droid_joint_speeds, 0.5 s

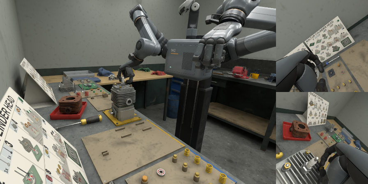R joints 129 35 -118 110 113 -86 160, 509 -74 180, 0 -1 -100, 17 -99 1, 0, tips 16 35 107, 25 58 110, 6 45 63, -13 42 57. L joints 61 111 -46 121 93 -62 36, 539 376 317, 0 0 -100, -100 0 0, 6, tips 17 -30 108, 25 -62 109, 6 -44 75, -13 -40 66. Torso joints 672. Base. Camera 977 583 379, -62 -73 -29, -77 64 4

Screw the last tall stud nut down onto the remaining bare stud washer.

[0.06, 0.73, -0.36, 0.77, -1.52, 0.95, -1.34, 0.92, 0.002, -0.010, 0.000, 0.001, 0.010, -0.001, 0.000, 0.000, 0.012, 0.000, -0.003, 0.013, 0.00, 0.00, 0.00, 0.00, 0.00, 0.01, 0.00, 0.94, 0.000, 0.000, 0.000, 0.000, 0.000, 0.000, 0.000, 0.000, 0.000, 0.000, 0.000, 0.000, 0.002, 0.000, 0.000, 0.000]
